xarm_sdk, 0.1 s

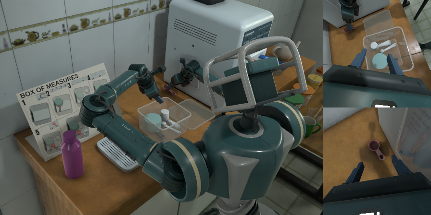R 715 -248 81, 56 0 -83, 0 -100 0, 80. L 524 -11 208, 15 -60 -79, -92 22 -34, 60. Base. Camera -400 607 956, 66 -46 -59, -53 -85 6
right.set_servo_cartesian([715.0, -248.1, 80.6, 180.0, -34.3, 0.1])
right.set_gripper_position(615)
left.set_servo_cartesian([523.8, -10.6, 207.7, -156.8, -31.0, -115.9])
left.set_gripper_position(461)
base.move(0.0, 0.0, 0.0)

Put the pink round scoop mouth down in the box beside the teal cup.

right.set_servo_cartesian([715.2, -248.0, 80.9, 179.9, -34.3, 0.1])
left.set_servo_cartesian([522.6, 2.3, 224.8, -148.2, -36.2, -124.0])
base.move(0.0, 0.1, 0.0)
